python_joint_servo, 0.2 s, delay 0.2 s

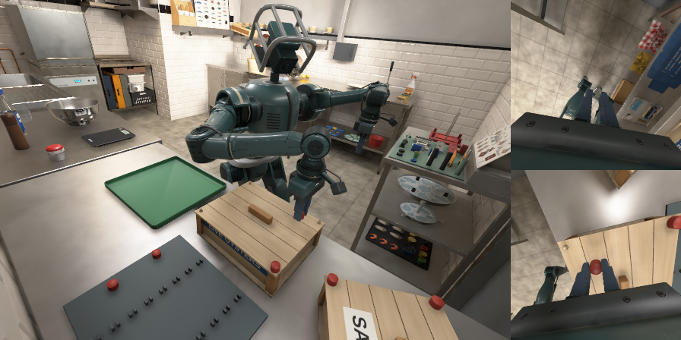R joints 88 45 -73 84 -93 104 24, 525 -267 137, 1 0 -100, 24 -97 0, 21. L joints 112 53 -95 119 -73 94 -89, 380 202 166, 0 0 -100, 43 -90 0, 14. Torso joints 379. Base. Camera 827 -663 543, -69 52 -51, 57 82 8
right.servo_j([1.530, 0.780, -1.280, 1.467, -1.631, 1.818, 0.427])
right.gripper.move(0.021)
left.servo_j([1.948, 0.933, -1.665, 2.074, -1.278, 1.644, -1.550])
left.gripper.move(0.014)
torso.move(0.379)
base.move(0.000, 0.000, 0.000)

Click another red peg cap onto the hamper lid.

right.servo_j([1.560, 0.609, -1.302, 1.362, -1.637, 1.814, 0.495])
right.gripper.move(0.000)
